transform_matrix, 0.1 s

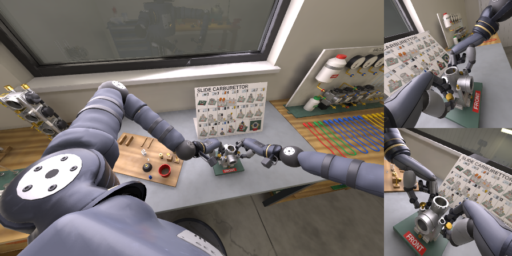R 511 27 83, -11 34 -93, 52 82 24, 7, tips 12 34 123, 23 51 124, 5 61 126, -9 40 60, -20 39 54. L 451 101 83, 19 -36 -91, -96 11 -24, 11, tips 16 -34 124, 24 -60 125, 6 -59 125, -10 -40 61, -21 -39 55. Base. Head 32 48. Camera 117 42 632, 56 36 -74, 54 -84 0
right matrix: -0.847 0.520 -0.113 0.511 0.459 0.821 0.339 0.027 0.269 0.236 -0.934 0.083; gripper: 0.007; thumb: 0.012 0.034 0.123; index: 0.023 0.051 0.124; middle: 0.005 0.061 0.126; ring: -0.009 0.040 0.060; little: -0.020 0.039 0.054
left matrix: -0.189 -0.964 0.186 0.451 -0.925 0.111 -0.362 0.101 0.329 -0.240 -0.913 0.083; gripper: 0.011; thumb: 0.016 -0.034 0.124; index: 0.024 -0.060 0.125; middle: 0.006 -0.059 0.125; ring: -0.010 -0.040 0.061; little: -0.021 -0.039 0.055
base: 0.000 0.000 0.000
head: 0.566 0.838

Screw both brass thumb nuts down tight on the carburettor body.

right matrix: -0.678 0.735 -0.001 0.512 0.686 0.632 0.361 0.027 0.266 0.244 -0.933 0.085; gripper: 0.000; thumb: 0.017 0.048 0.118; index: 0.022 0.048 0.123; middle: 0.005 0.047 0.120; ring: -0.009 0.040 0.058; little: -0.020 0.039 0.053
left matrix: -0.444 -0.893 0.075 0.450 -0.834 0.381 -0.400 0.102 0.329 -0.240 -0.913 0.084; gripper: 0.000; thumb: 0.017 -0.057 0.114; index: 0.021 -0.047 0.120; middle: 0.005 -0.048 0.120; ring: -0.010 -0.040 0.059; little: -0.021 -0.039 0.054
